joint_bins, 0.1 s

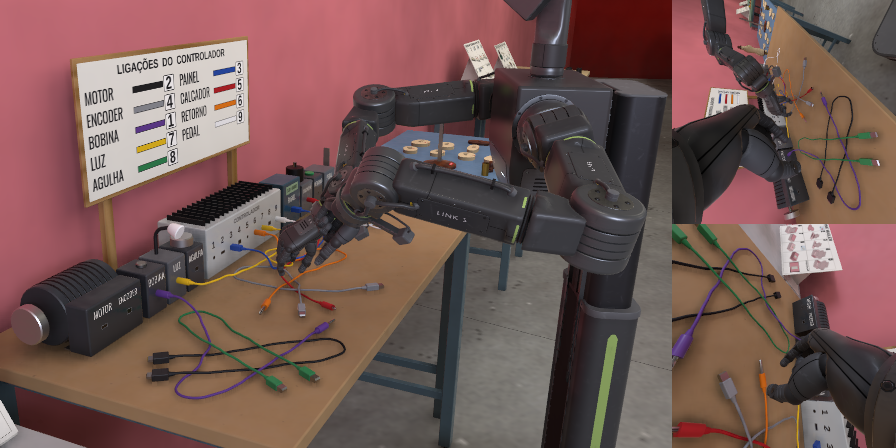R joints 86 -1 -110 86 41 -68 66, 529 105 100, 21 -29 -93, 84 54 3, 17, tips 13 19 105, 12 61 105, 5 36 62, -8 34 56, -18 33 50. L joints -18 79 25 109 117 -64 -98, 452 370 241, 57 -5 -82, 9 100 0, 18, tips 12 -18 104, 13 -60 106, 6 -37 62, -8 -34 55, -18 -33 50. Torso joints 783. Base. Camera 386 1406 652, 4 -94 -33, -100 -5 2

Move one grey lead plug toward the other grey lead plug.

119 126 133 124 123 120 136 55 128 128 128 128 128 128 128 128 128 128 128 128 128 128 128 128 128 128 128 128 128 128 55 128 128 128 128 128 128 128 128 128 128 128 128 128 128 128 128 128 128 128
